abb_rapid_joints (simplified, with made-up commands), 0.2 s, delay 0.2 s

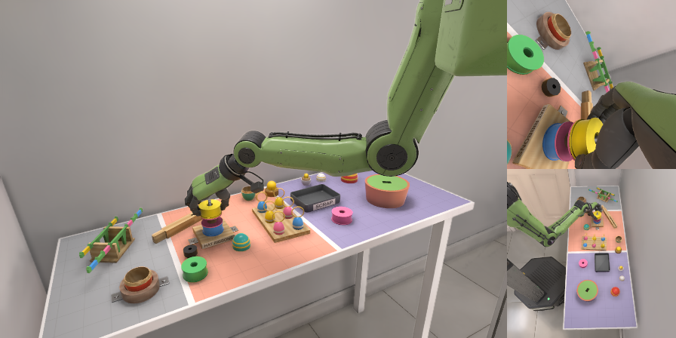R joints 9 4 84 -47 -37, 570 -222 87, 23 -43 -87, 88 47 0, 47, tips 15 15 124, 21 78 125, 4 77 125, -13 73 122. Torso joints 825. Base. Camera 236 452 498, 27 -88 -38, -96 -27 -6
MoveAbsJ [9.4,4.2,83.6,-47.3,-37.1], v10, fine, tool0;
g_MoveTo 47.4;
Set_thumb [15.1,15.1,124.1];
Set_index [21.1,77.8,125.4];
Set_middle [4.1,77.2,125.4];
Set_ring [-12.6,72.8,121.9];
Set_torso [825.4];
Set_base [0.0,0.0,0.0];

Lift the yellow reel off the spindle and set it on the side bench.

MoveAbsJ [9.2,4.4,90.3,-53.8,-36.9], v150, fine, tool0;
g_MoveTo 31.8;
Set_thumb [16.0,28.9,122.2];
Set_index [20.9,68.7,124.3];
Set_middle [4.1,70.6,124.4];
Set_ring [-12.6,70.9,121.9];
